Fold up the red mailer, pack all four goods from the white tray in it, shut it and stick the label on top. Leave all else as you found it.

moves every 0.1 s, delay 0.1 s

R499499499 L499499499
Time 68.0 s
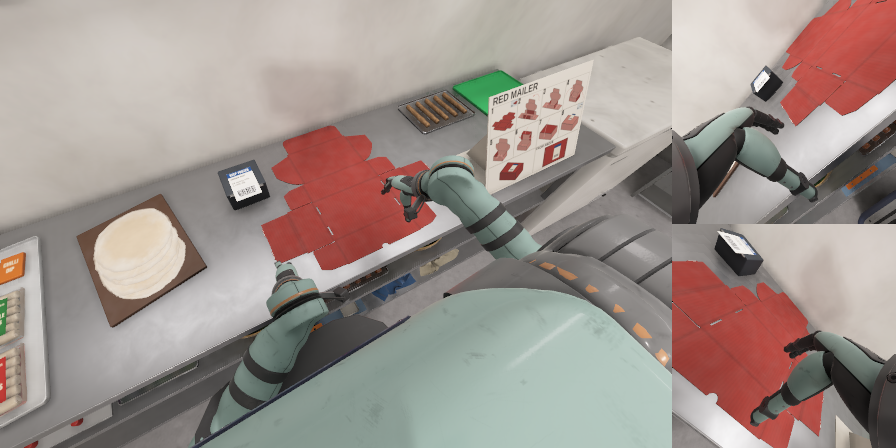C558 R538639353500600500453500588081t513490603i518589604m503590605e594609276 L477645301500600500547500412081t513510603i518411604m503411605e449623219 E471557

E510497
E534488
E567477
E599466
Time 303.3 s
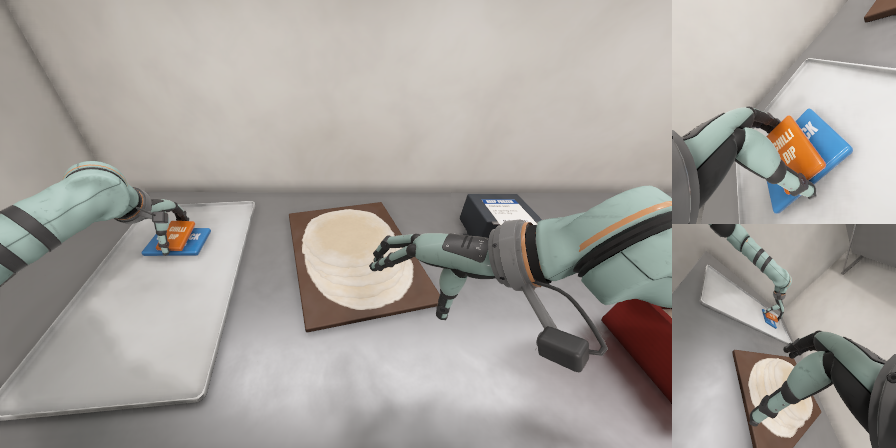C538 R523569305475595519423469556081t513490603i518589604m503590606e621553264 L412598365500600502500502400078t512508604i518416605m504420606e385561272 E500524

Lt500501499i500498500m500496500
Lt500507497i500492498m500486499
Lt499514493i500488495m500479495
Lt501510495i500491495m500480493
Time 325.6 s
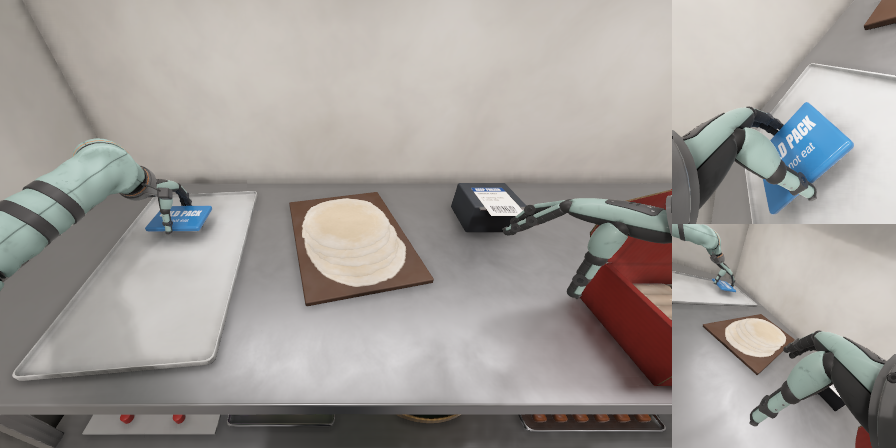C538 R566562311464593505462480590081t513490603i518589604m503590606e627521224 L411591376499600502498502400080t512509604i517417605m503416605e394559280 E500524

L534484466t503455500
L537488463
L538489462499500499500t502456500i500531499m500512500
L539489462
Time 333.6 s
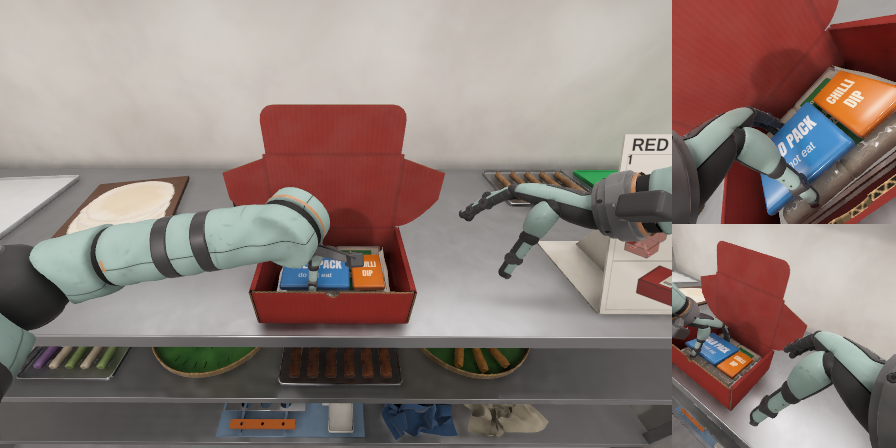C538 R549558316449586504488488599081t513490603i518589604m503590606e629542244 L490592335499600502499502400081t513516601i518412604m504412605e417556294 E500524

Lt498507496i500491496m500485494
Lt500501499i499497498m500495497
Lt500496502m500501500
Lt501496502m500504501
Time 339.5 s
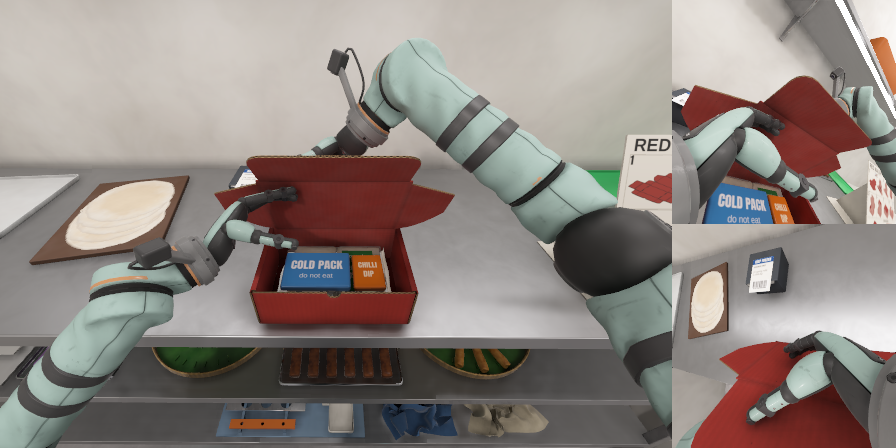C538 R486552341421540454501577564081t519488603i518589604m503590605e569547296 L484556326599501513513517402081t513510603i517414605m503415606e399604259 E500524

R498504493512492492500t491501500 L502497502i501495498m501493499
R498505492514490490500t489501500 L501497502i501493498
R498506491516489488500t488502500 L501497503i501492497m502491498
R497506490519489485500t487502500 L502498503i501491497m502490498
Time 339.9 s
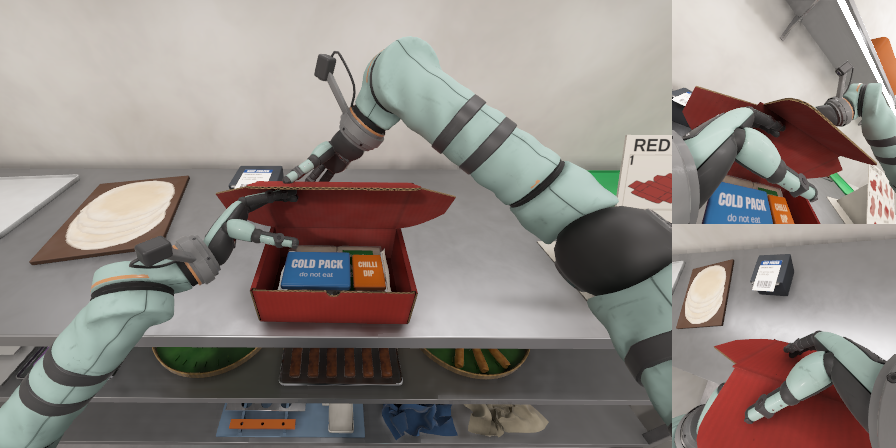C538 R486555339432557453501564577081t518488603i518589604m505591605e568545296 L484556327599501513513517402081t513510603i517416606m502416606e400604260 E500524

R497507489521490484500t487503500 L502500504i502490497m502489498
R498507490521491484500t489504500m497497501 L501501504i501491497m502489498
R498507491520493485500t492505501m497494501 L500502503
R499506492518494487500t495505501m496493501 L500502503i500493497m500491497
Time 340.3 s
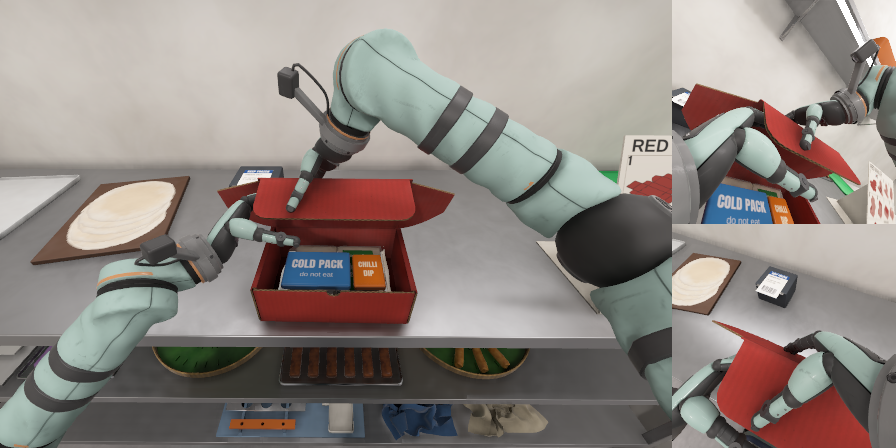C538 R485558336454582467502538592081t508487602i518590604m506595604e566541296 L485557328599501513512517402081t513510603i519411604m505411606e400604260 E500524

R499505493514496489500t498505501m496491501 L501501503i500493497
R500503495508498493500t500505502i499498501m496490502 L501500502m499492497
Rt501506502i499496502m496488503 Lm498493498
Rt503505502i499494502m497487503 Li499495498m498493498
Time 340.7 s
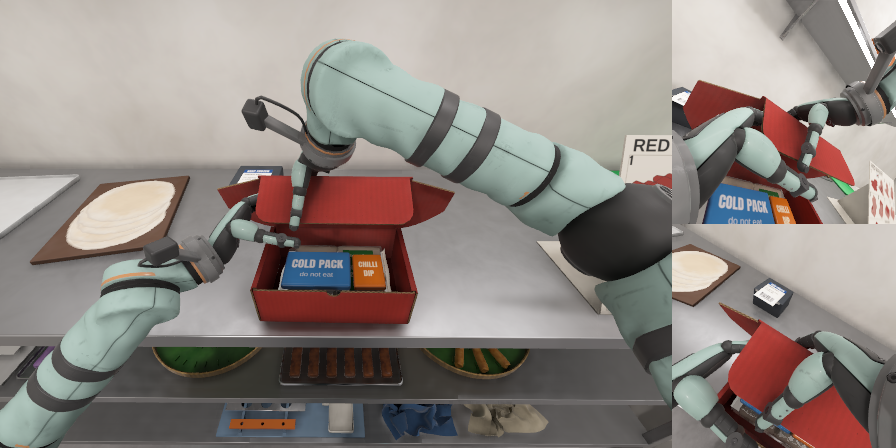C538 R485559335466592480501522598081t506488602i518593603m504596603e566539296 L485558328599500513512518402081t513510603i519410604m505410605e400604260 E500524

Rt503506502m497486503 Lm497494498
R501501498499500499500t504514504i499491503m498487502 Lt500498501i499499500m498500499
R501502498501500497500t504514504i500492503m499491502 Lt500493502i499507502m499508500
R501502499503501495500t504513504i500493503m500492502 Lt500496501i499505501m499501500
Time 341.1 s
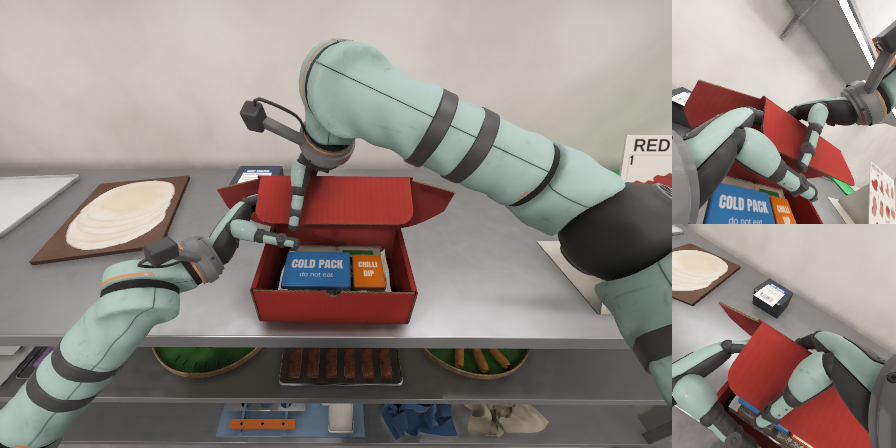C538 R485559335467593481501521598081t508489603i518592603m504595604e566539296 L485558329599501513512518402081t513510603i518410604m504411605e400604259 E500524

R501502500504501495500 L501500500t500489503i500508503m500504501
R500503501506500496500t503510503 L501501499t501474502i500517503m500510500
R500503501507500496500 L501502499500501501500t502459499i500527502m500517500
R500502503506500496500 L499502499t502461495i500526500m500516499
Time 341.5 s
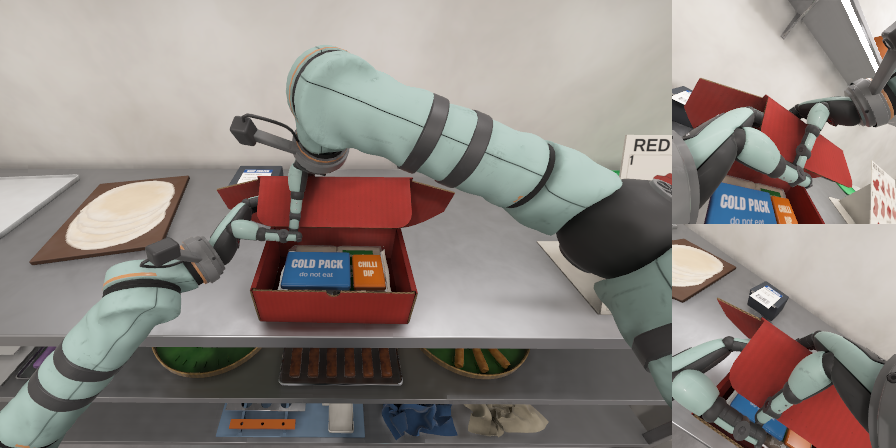C538 R485560336474596490502511599081t509493604i519587605m505590606e565538296 L485559329599501512511517402055t512492607i517427608m503422605e399604259 E500524

R500501504504500496500 L488499499t503466492i500520497m500511499
R500501505504500496500t500507501i499498501m499498500 L477498498t504469488i500516494m500514497
R501500505504500496500t498506501i499498501 L470498498t501520497i501478498m500492500
R502500505504499496500t492506500i500497501m500498500 L466497497500499502500t499532497i502472497m500487501
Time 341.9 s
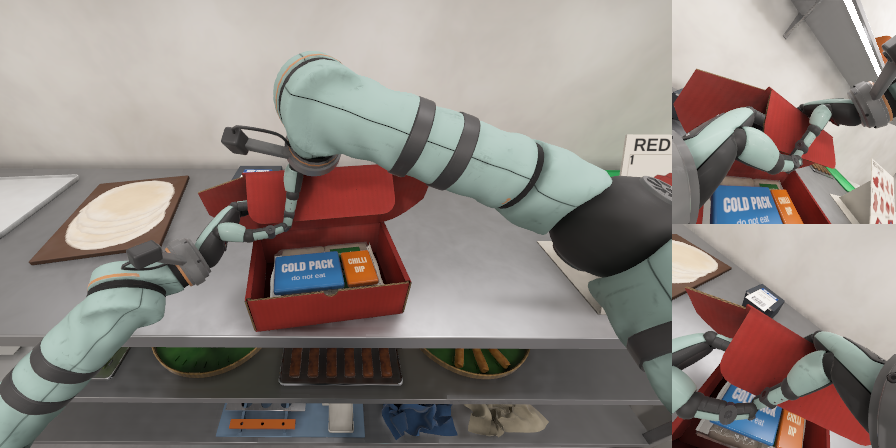C538 R485561338479598495503506600075t514498606i518584606m503587606e563538296 L476560329599501511511517402017t515468602i517442605m503436604e390599255 E500524

R502500506504499497500t497510501i500496501m500498500 L458495493495496510500t498542500i502468497
R502500507503500498500t498511501m500497500 L450492489489493520500t499517499i501489499
R502499506503500499500t499511500i500497501m500497500 L449490490488492525500t500501500i500502501
R502499506504500500500t499511500i500497501m500497500 L454491495491491527500i499507502m500499500e472421474
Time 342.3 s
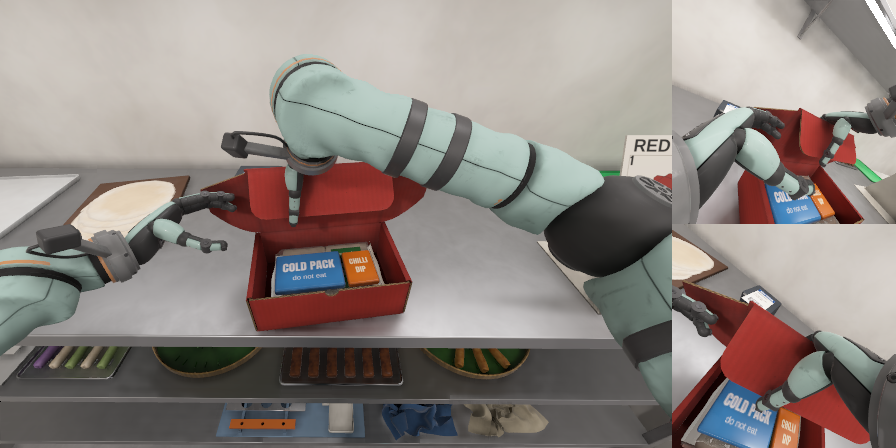C538 R485561341483598499503501600067t513502606i518580607m503584606e562538296 L455558326595527518516508402074t513505604i518415604m503421605e371571243 E500524

R503500506504500500500t499512500i500496501m500497500 L464494504498491529500e488443486
R503500506504500500500t499513500i500495501m500497500 L474496512505493530500
R503500507504500500500t499514499i500495500m500497500 L481497518508494530500
R502499506504500500500t499515499i500496500m500497500 L486497524510493529500
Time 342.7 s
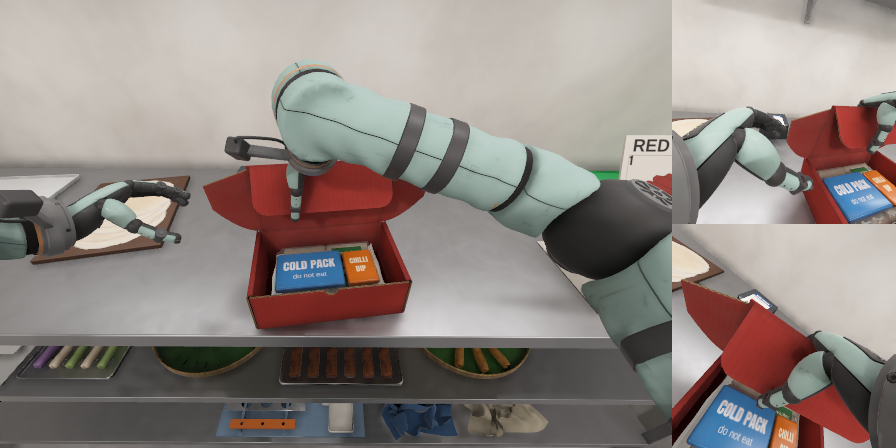C538 R485561344483598505503496600060t513506606i518575608m504581606e562539297 L442558331572563530522521405069t513502604i517420605m503421605e368553241 E500524

R502499505t498516499i500496500m500496500 L495496534512492525500
R502499504500500501500t500517498i500495500m500494500 L504495545515491522500
R502499503t500517497i500494499m500494499 L512494550517491521500
Rt501516496i500491498m500493499 L516494551517492520500
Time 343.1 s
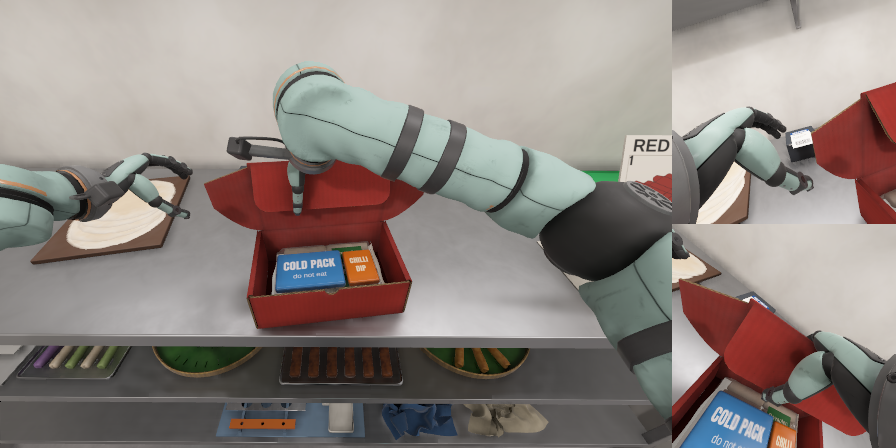C538 R485561346483598506502495600042t512517605i518569608m504575606e561539296 L441557350542574552521548415069t513502604i517420605m503421605e376560259 E500524

R502499500500500500500t501517495i500487496m500487498 L517494550517492519500
Rt502520494i500481495m500482498 L516495546516492518500
Rt502518494m500487498 L511496527510495511500
Rt501512497i499486497m500491499 L506497507
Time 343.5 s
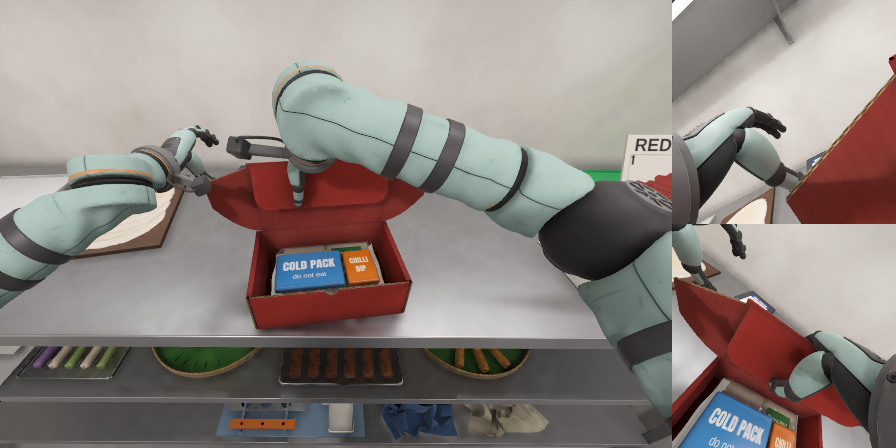C538 R485561346483598506503495600015t513532601i518558605m504561604e561539295 L445555369518570569514568428069t513502604i517420605m503421605e389567274 E500524

Rt500503500i499493498
Rt499496502i500497500m500499501 L501498497501500500500
Rt499495502i500499500
hold
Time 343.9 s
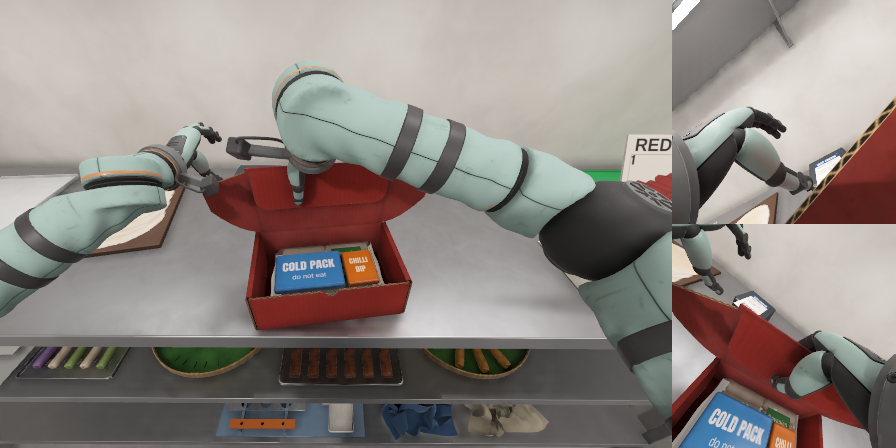C538 R485561346483598506502495600016t512529603i518556605m504559605e561539296 L445555369518569570514569429069t513502604i517420605m503421605e389568274 E500524

Ri500499500m500499500
Rt501500500i500501500
Rm500500501
Rt500501500i500499500m500499500
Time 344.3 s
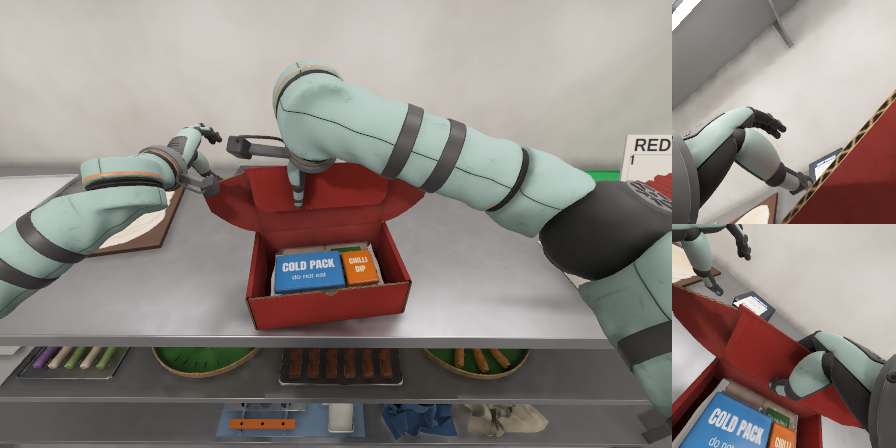C538 R485561346483598506502495600019t512526604i518557605m504559605e561539296 L445555369518569570514569429069t513502604i517420605m503421605e389568274 E500524

Rt500501500i500499500m500500499
Rt500499500i500501500m500501499
Rt500499500m500502500
Rt500498500i500502500m500503500
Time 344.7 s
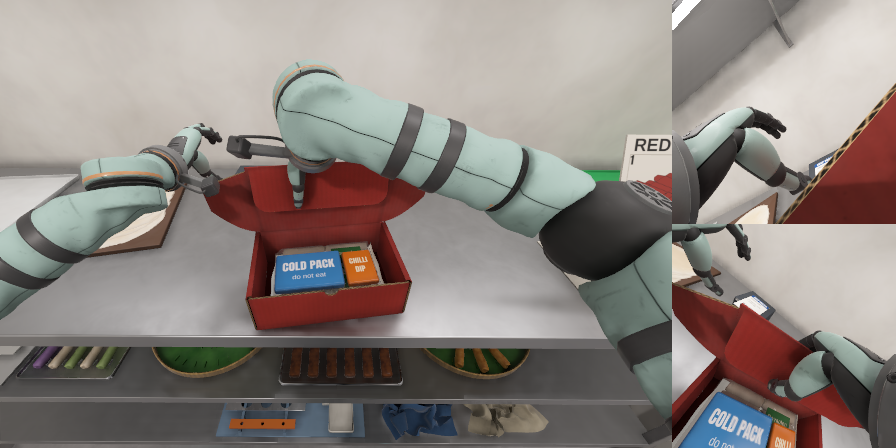C538 R485561346483598506502495600023t512524604i518559605m504561605e561539296 L445555369518569570514569429069t513502604i517420605m503421605e389568274 E500524

Rt500493500i500506500m500506500
Rt501484500i500513500m500512500
Rt501476499i499521499m500515500
Rt502471498i500519500m500517500
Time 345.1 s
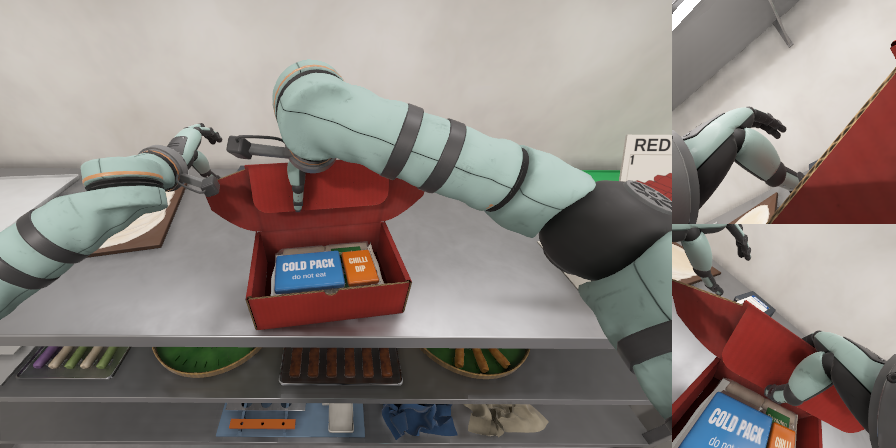C538 R485561346483598506502495600049t512510604i518571605m503572605e561539296 L445555369518569570514569429069t513502604i517420605m503421605e389568275 E500524

Rt502474496i500513500m500513500
Rt502481496i500504500m500506500
Rm500501500
Rt500497500
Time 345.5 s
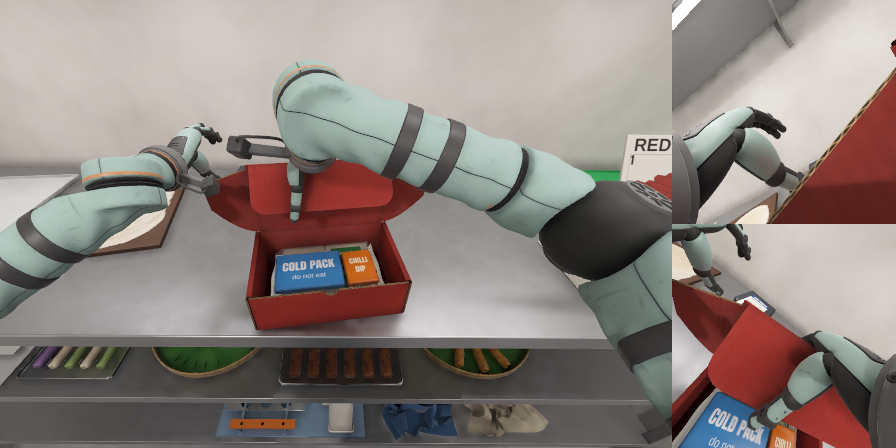C538 R485561346483598506502495600081t514483600i518582605m503583605e561539296 L445555369518569570514569429069t513502604i517420605m503421605e389568275 E500524

Rt500503501
Rt499507503
Rt499510503
Rt499512503
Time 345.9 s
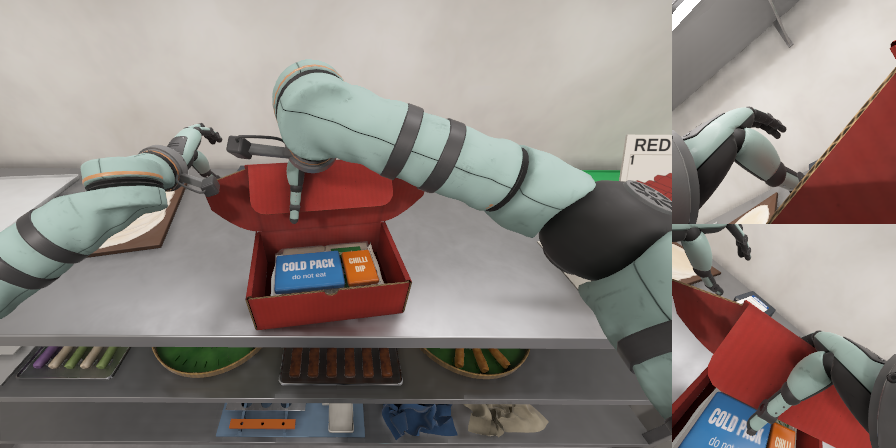C538 R485561346483598506502495600081t513485601i518582605m503583605e561539296 L445555369518569570514569429069t513502604i517420605m503421605e389568275 E500524

R501497499t499512503
R501487500t500511502
R502475501t500509500
R502470501t500502500i500497501
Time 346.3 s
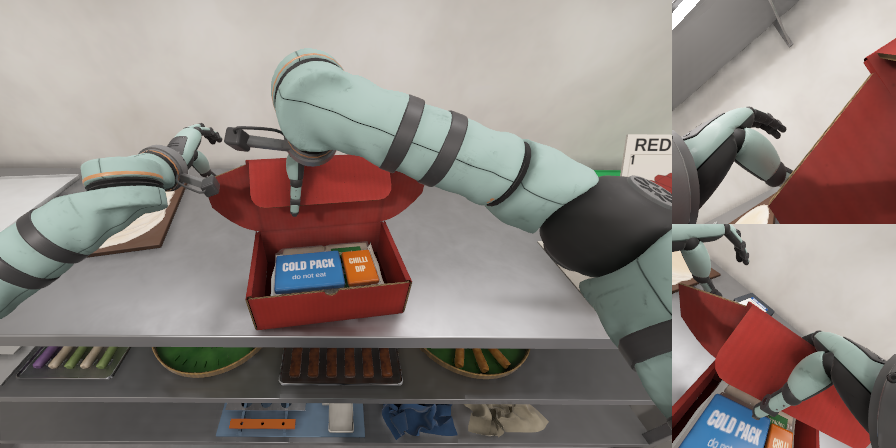C538 R485556346483598505502495600075t513495604i518583605m503583605e560536295 L445555369518569570514569429069t513502604i517420605m503421605e389568274 E500524

R505469501501500500500t500505502i500494501m500498500
R516468500505501501500t500507503i500493501m500497500
R530467499509502502500t499507502i500496500m500498500
R541468498513503502500t498506501i500498500
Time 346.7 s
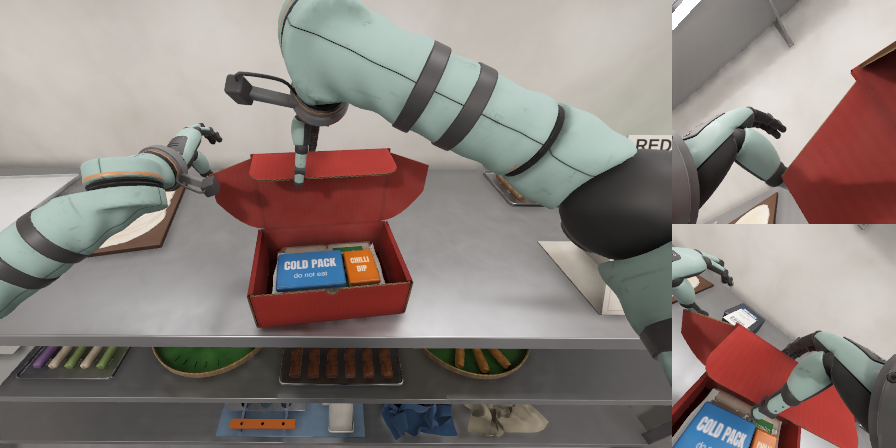C538 R492542347482598513504488599071t514496605i518578606m503581605e565530294 L445555369518569570514569429069t513502604i517420605m503421605e390568274 E500524

R548473497514503502500t499500499i500505500m500501500
R552479498514503502500
R555485500515504501500
R557490502515504501500
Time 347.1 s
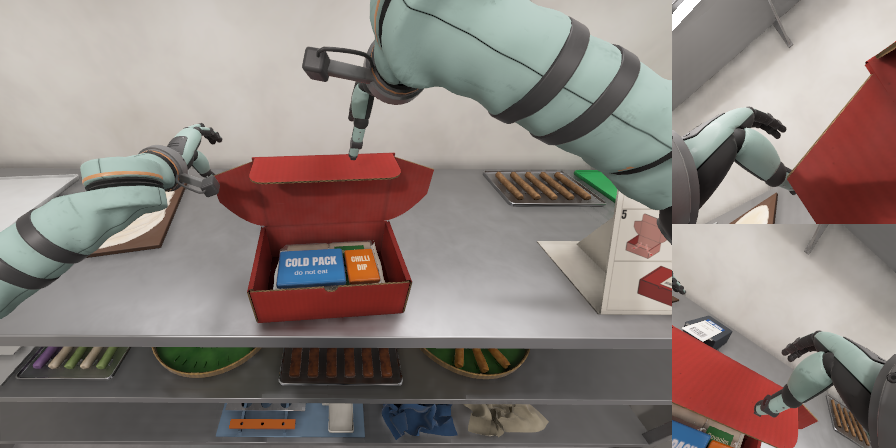C538 R510534347480593532509469595073t513497604i518583606m503582605e580530291 L445555369518569570514569429069t513502604i517420605m503421605e389568274 E500524

R558494503514503500500t500499500
R558500504514503500500
R557505506513503500500 L501498499
R556511509513503500500
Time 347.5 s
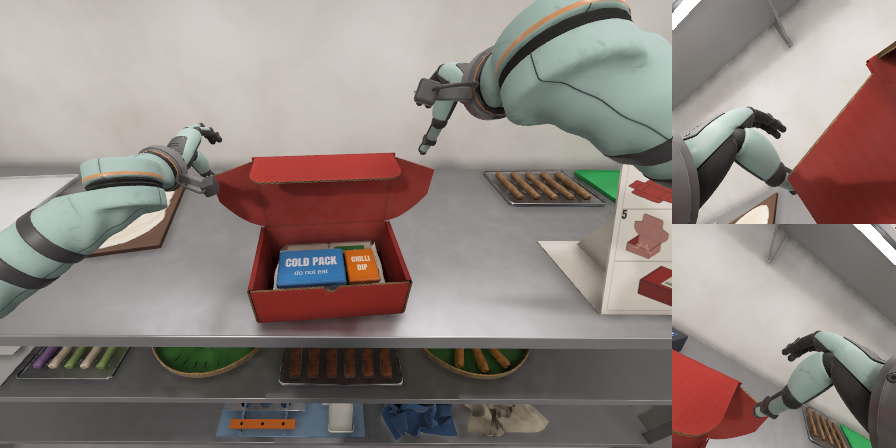C538 R539533350482582555514447584074t513496604i518583606m503582605e606538278 L445555369518569570514569429069t513502604i517420605m503421605e389568274 E500524

R552517512513503500500
R539526517511503499500
R524535523508503499500
R509540527506502500500
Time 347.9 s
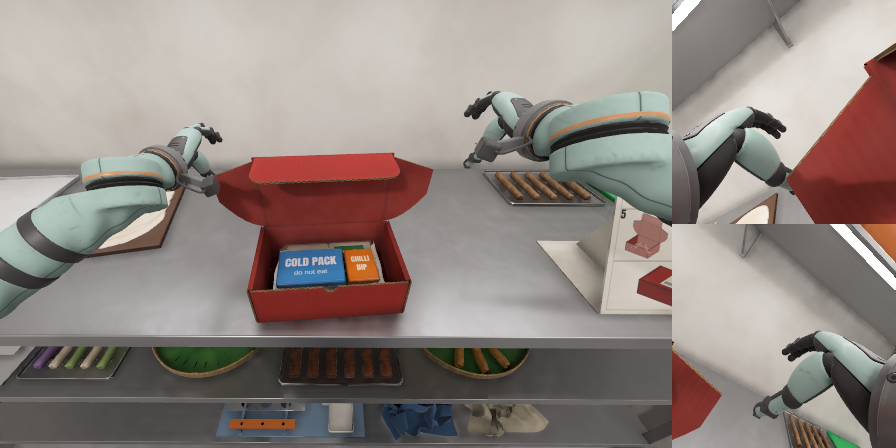C538 R556544359485572568517434573074t513496604i518583606m503582605e617549269 L445555369518569570514569429069t513502604i517420605m503421605e389568275 E500524

R498539527505501500500
R495524516
R498507503
hold
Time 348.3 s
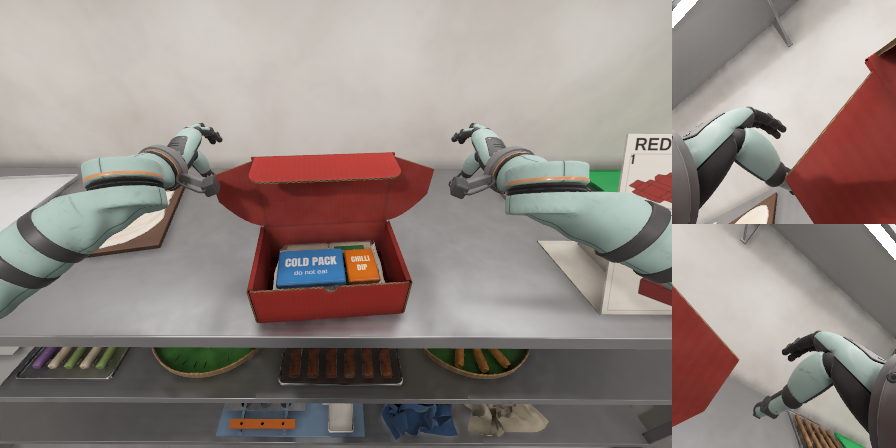C538 R556555366486569571517431571074t513496604i518583606m503582605e614557271 L445555369518569570514569429069t513502604i517420605m503421605e389568274 E500524

hold
hold
hold
R500498500
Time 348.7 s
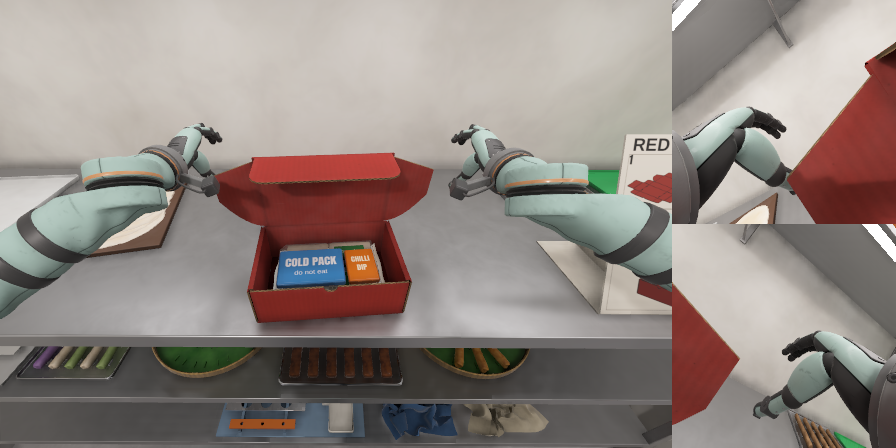C538 R556555366486569571517431570074t513496604i518583606m503582605e614558271 L445555369518569570514569429069t513502604i517420605m503421605e389568275 E500524

R501498500
hold
hold
hold
hold
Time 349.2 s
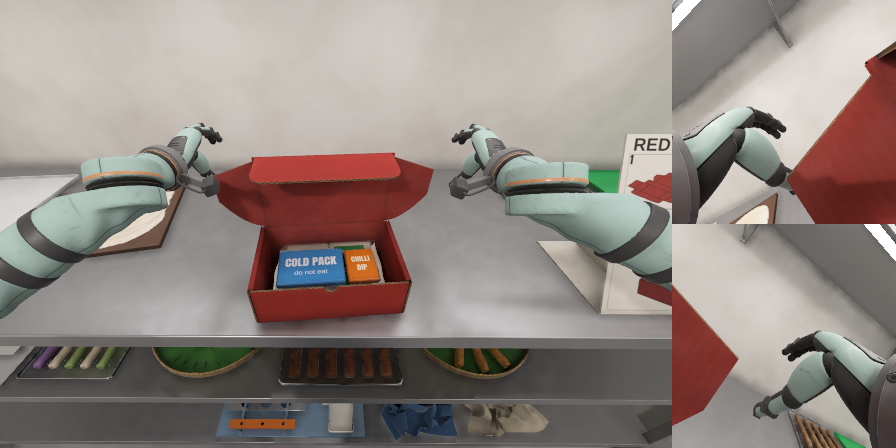C538 R556555367486569571517431570074t513496604i518583606m503582605e614558271 L445555369518569570514569429069t513502604i517420605m503421605e389568275 E500524

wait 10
L501498499
hold
hold
hold
Rt501503500i500497500m500498500
hold
Rm500498500
Rt500501500
hold
hold
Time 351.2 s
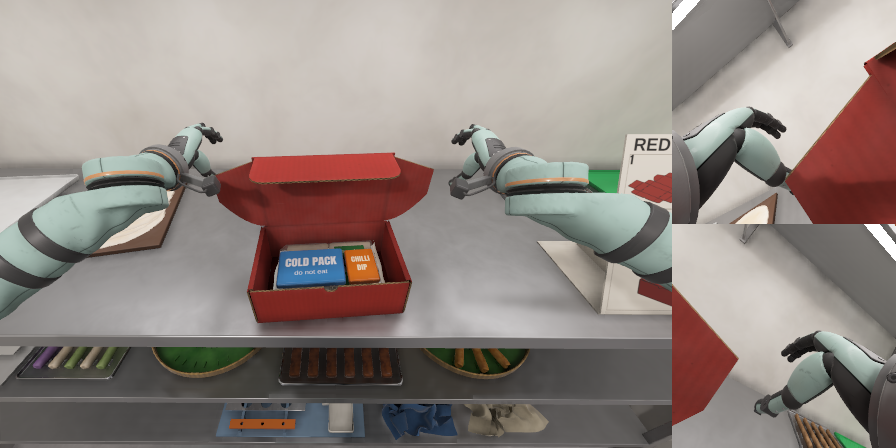C538 R556555366486569571517431570069t513499604i518580606m503580605e614558271 L445555369518569570514569429069t513502604i517420605m503421605e389568275 E500524

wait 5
R500498498
hold
hold
hold
R490499502500498500500 L499498495500497500500
R481499506500495500500 L498499492500495500500
R478499508500494500500e488501512 L497500491500494500500
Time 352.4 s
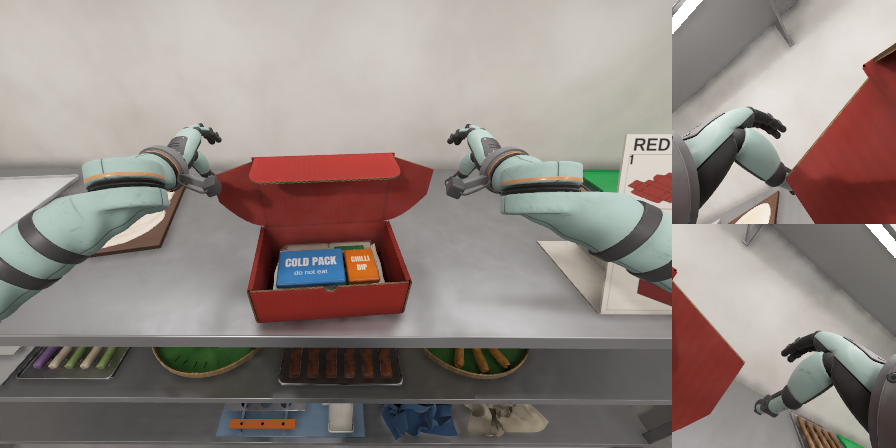C538 R552555368483569570515431571069t513499604i518580606m503580605e612559274 L445555368515569571517569430069t513502604i517420605m503421605e389569275 E500524

R479499506500494500500e488500511 L497499490500494500500
R484500497e493502506 L502499487500496500500
R490500488e499503501 L506500485
R493499484 L507500485
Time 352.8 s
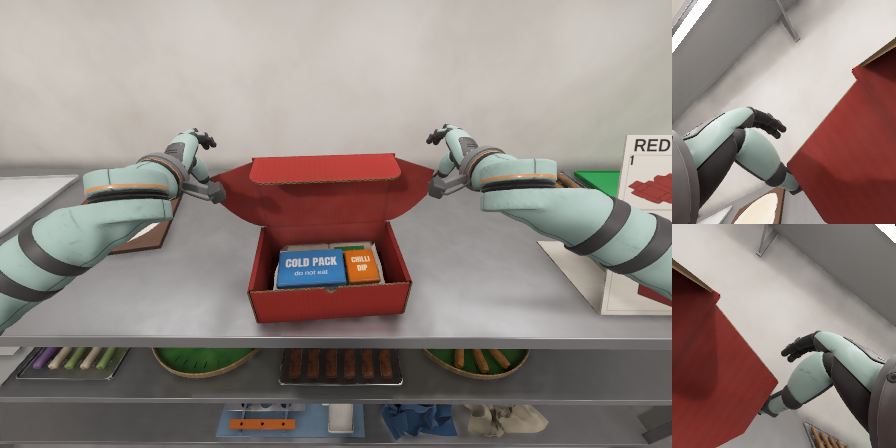C538 R545556368480569569511431572069t513499604i518580606m503580605e610558276 L445556364511569572521569431069t513502604i517420605m503421605e389570274 E500524

R494499484 L507499485t500499501
R493500485 L508500485
R492500485500500501500t506499501 L509500484
R492500485t509498501 L510500484t505500501
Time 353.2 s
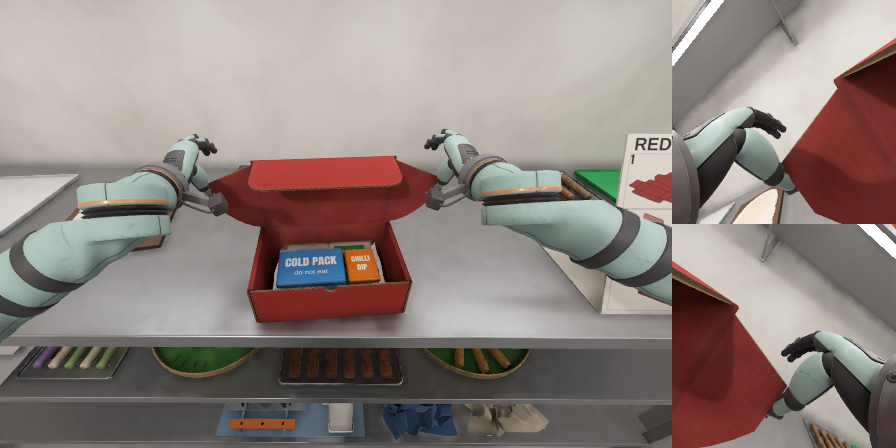C538 R543556362480569569510431572067t505500604i518580606m503580605e611559275 L447556357511569572520569431068t508500604i517420605m503421605e389572273 E500524

R492500486t512498501 L510500485t506500501e504503503
R492500487t513499501 L510501486t507500501e505502503
R491501487t512500500 L510501487
R491501488t510502500 L511501487t505501499
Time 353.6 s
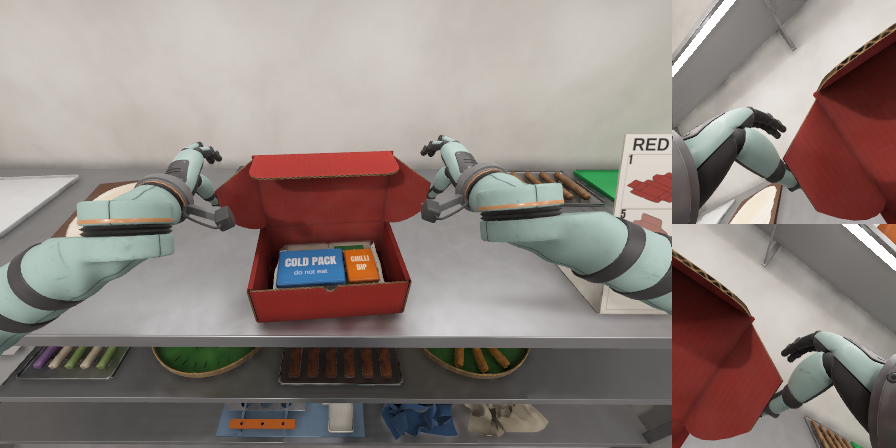C538 R539557356479569569511431572070t514498605i518580606m503580605e611561275 L452557351511569572521569431067t512500605i517420605m503421605e390574274 E500524

R491500489t507503499 L511501488t504499498
R494499492t503503499 L508499493t504496498
Rt500501499 Lt503495499
Rt498498500 L501498498t501499500
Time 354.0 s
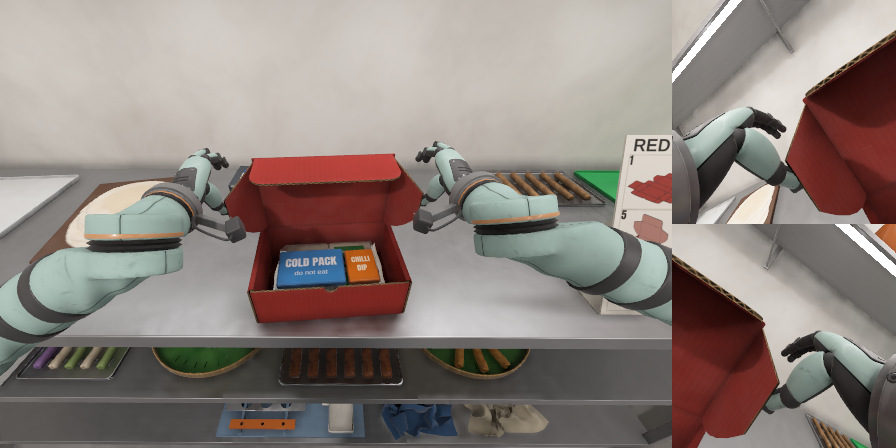C538 R537558353479569569511431572066t520501604i518580606m503580605e610562275 L455557348511569572521569431065t515498604i517420605m503421605e392575275 E500524

Rt496495501 Lt499505501
Rt494492500 Lt497511500
Rt493493500 Lt496514498
Rt494495499 Lt497514497
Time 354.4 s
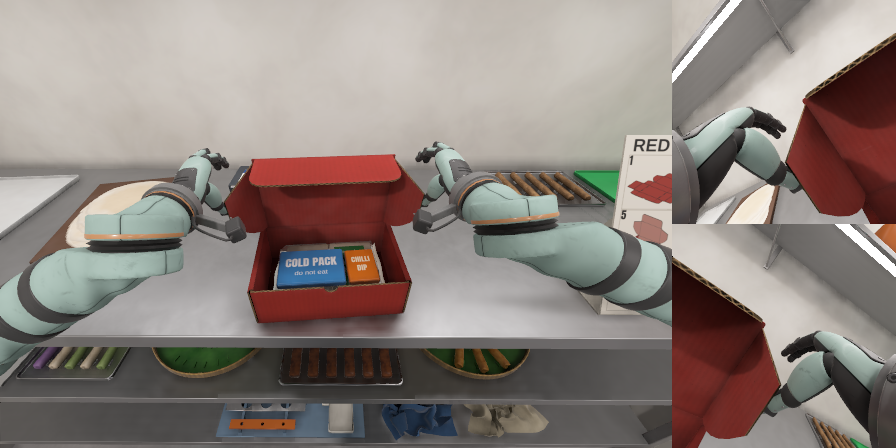C538 R537557353479569569511431572072t514496605i518580606m503580605e610562275 L455557348511569572521569431070t513503604i517420605m503421605e392575275 E500524

Rt497501500 Lt498509498
Rt500507500 Lt500501500
Lt502489502
R499498498 L501499498t503487503
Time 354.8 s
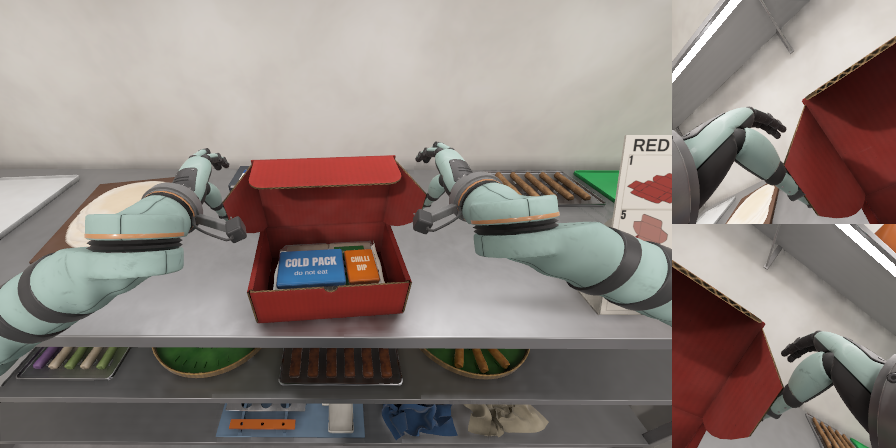C538 R537558353479569569511431572070t509497604i518580606m503580605e610562275 L455557348511569572521569431079t510512602i517420605m503421605e392575275 E500524

R491500491t501502500 L510501493
R483503483500501501500t501501500e491506508 L520503488500501499500t502494501
R486502486495499509500 L518501490497502491500
R493499493491497518500 L509498495493503481500e505508501
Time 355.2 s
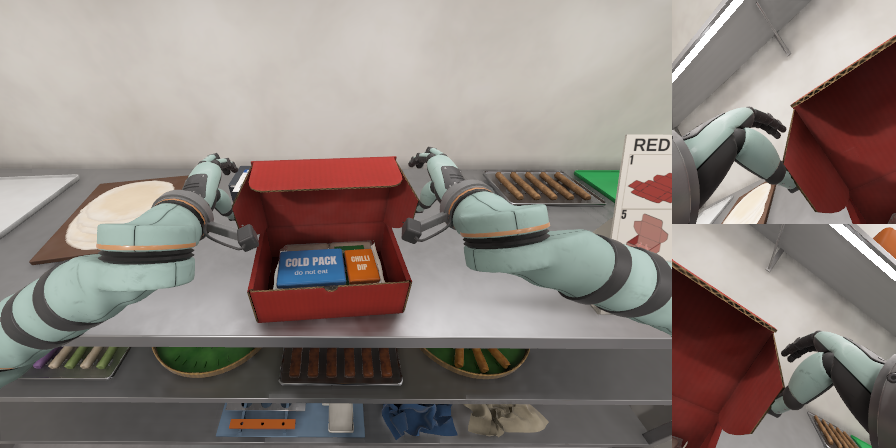C538 R532558348475570567515434574066t509501604i518580606m503580605e608563277 L461558344516569570523566429067t511499605i517420605m503421605e396579277 E500524

R498498498492492523500 L503498498494508476500
R499498499495487524500 L501499499499513475500t502500500
R499499500499484524500 L501500500503516476500
R499501502503481523500 L501501502506519478500
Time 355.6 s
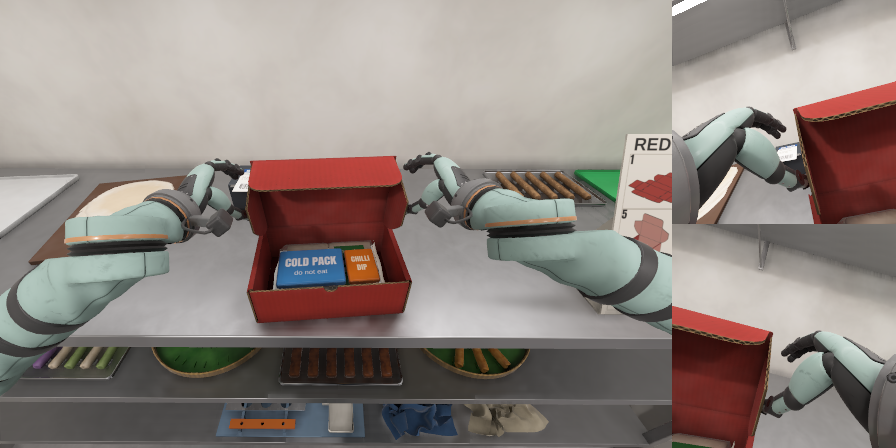C538 R530558348445563556522447582066t508502604i518580606m503580605e611566273 L463558344548563562532553422065t510498605i517420605m503421605e393582272 E500524

R497500502508477516500 L503500502510522485500t503500500
R494498501513475509500 L506498501514525493500
R492497500514473504500 L508496501514527498500t502499500
R491496498513472502500 L509496500513528500500
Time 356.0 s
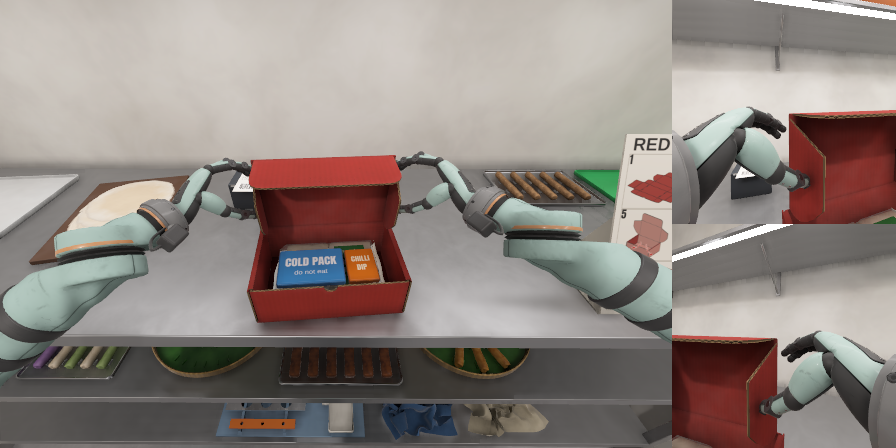C538 R527558348416542534500437578066t509501604i518580606m503580605e617568267 L467558345579543544509562422065t511498605i517420605m503421605e383582262 E500524

R494496495512475500500 L508497496512526502500
R496499491512478498500e495473510 L504499492512522504500
R498504485515485497500i500499499 L501504486514513505500i501501501e495469501
R499510480517493497500i501498499 L501510481516506505500i502501501e497509494
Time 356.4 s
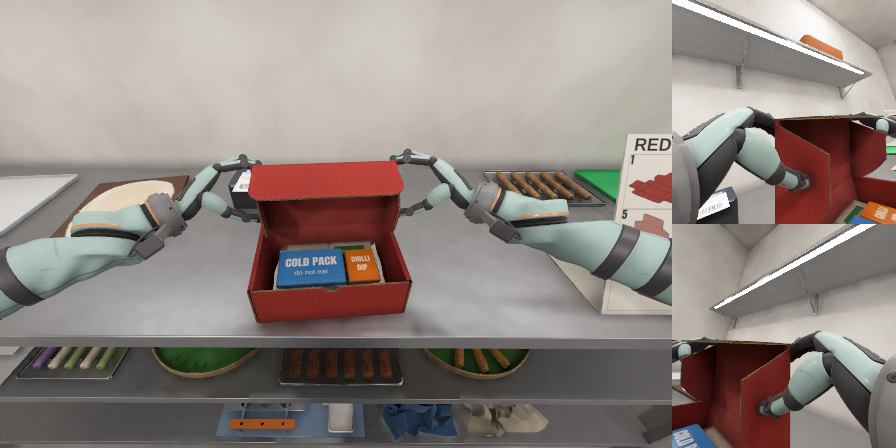C538 R525558345409540514477425563068t509500604i517581605m503580605e616557269 L469558342588540525485574435066t511499605i517420605m503421605e378560263 E500524

R499514478511500496500i502497499 L503514479511501505500i501501500
R498514479502504495500i502498500 L503514480502496505500
R499511480490504494500i501498501 L502512480490495505500i499500499
R500508481480503493500 L502509481480496504500
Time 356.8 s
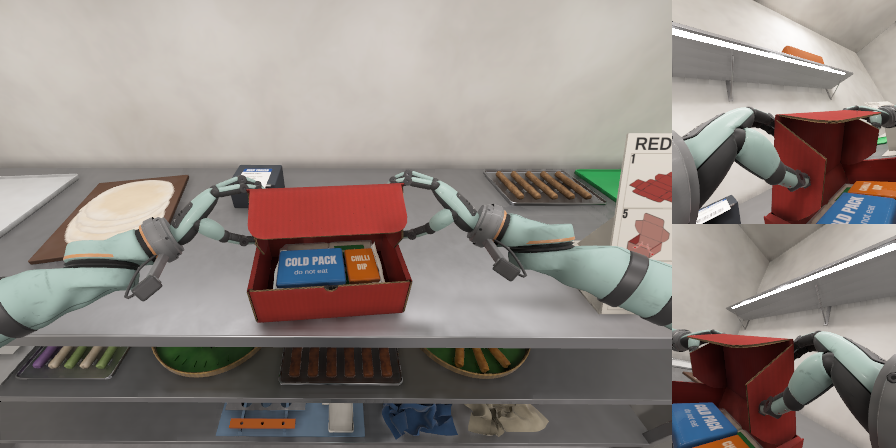C538 R525564336413546518471424558067t509500604i519581604m503580605e620560263 L470565333584546529479576439064t511498605i518421605m503421605e375567256 E500524

R500506484476502493500 L502506484475499504500
R500505489475500493500 L502505489474501504500
R502503494481499494500 L499503494480501503500i500501501
R503501497491500497500 L498500497491500502500
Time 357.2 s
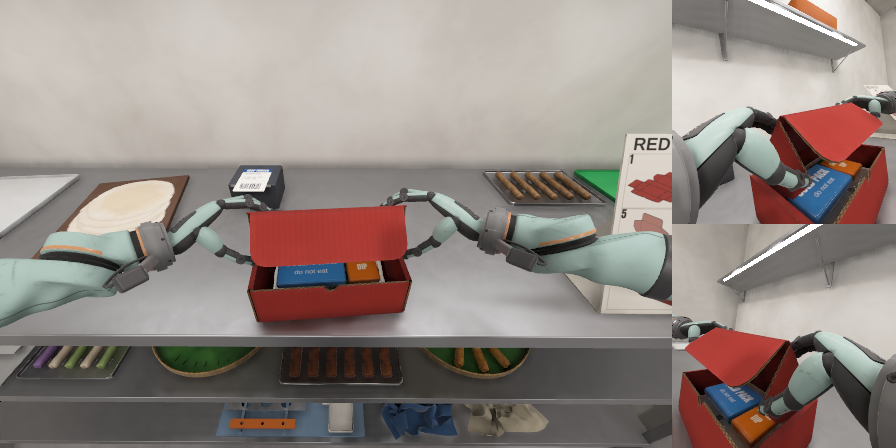C538 R525568331418557501466450580068t510500604i519580605m504581605e620540263 L470568328581558511476550416066t511498605i518420605m504420605e374547257 E500524

Ri497500500m500498500
Ri496499501m499496500 Lm500502500
Ri494499501m499494500 L501499498500500500500
Ri496498501m499493500 Lm500503500
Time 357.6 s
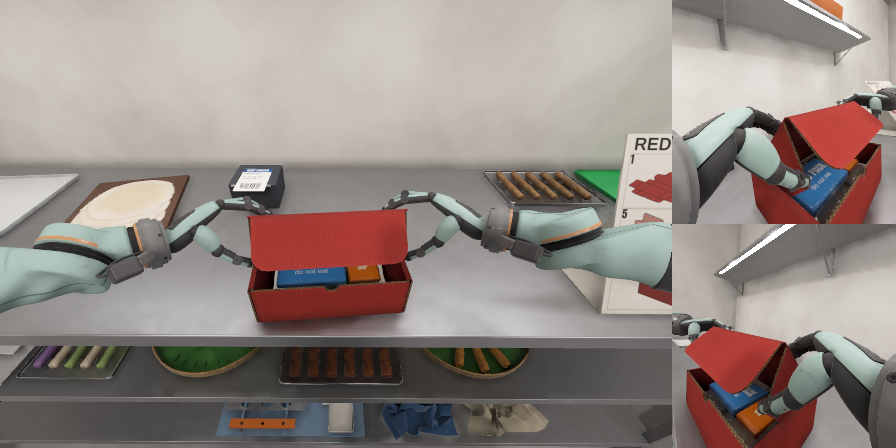C538 R525568331418558500466452581068t510501604i516581606m504581605e620539263 L470568328581558510476548415065t511498605i518420606m504420605e374545256 E500524

Ri498497501m499492500
Ri502497500m499492500 Lm499503500
Ri506499499m500493500 Lm499502500
Ri510505498m500495500 L503498499m499501500
